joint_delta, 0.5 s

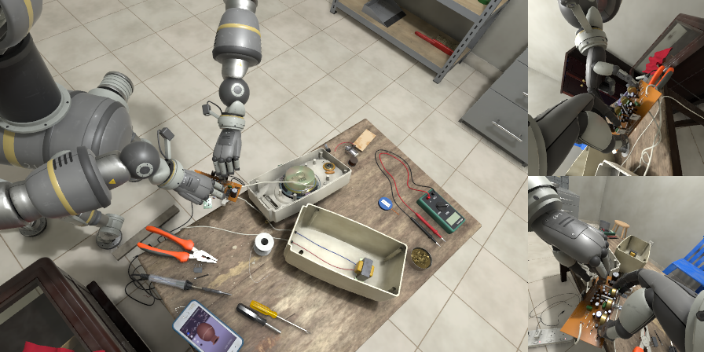R joints 24 44 -19 124 15 -54 61, 567 -201 135, 8 34 -94, 98 -21 1, 59, tips 12 5 105, 21 77 105, 5 75 106, -8 36 48, -18 34 43. L joints 110 12 -120 86 -5 1 58, 608 -154 132, 23 -33 -92, 17 94 -30, 7, tips 13 -25 105, 13 -53 105, 5 -37 62, -8 -34 55, -18 -33 50. Torso joints 100. Camera 669 -588 853, 4 53 -85, 98 13 12

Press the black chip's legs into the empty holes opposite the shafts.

R500500500500500500500485t503533494i498483499m500483497r500500500l500500500 L488497504489497502495501t500501500i499500500m500500500r501500500l500500500
